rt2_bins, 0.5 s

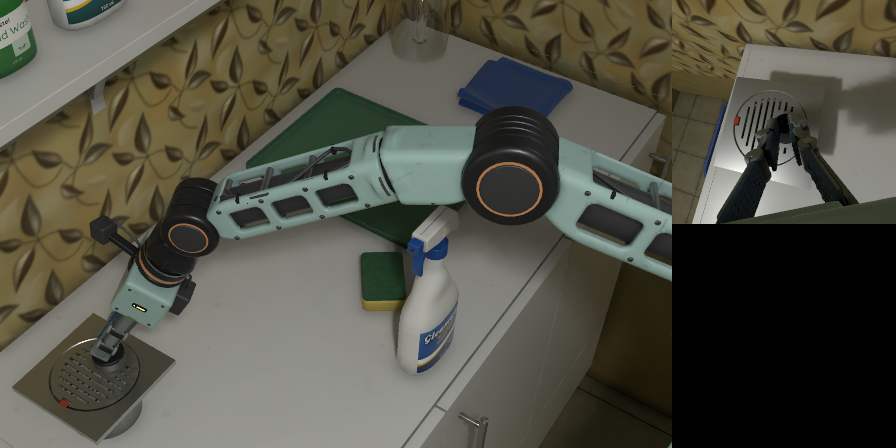R 730 411 121, 43 29 -86, 53 -85 -2, 15. Base. Camera -2 780 1078, 48 -53 -70, -75 -66 -1

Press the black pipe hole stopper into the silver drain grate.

0 128 128 144 128 128 128 255 128 128 128
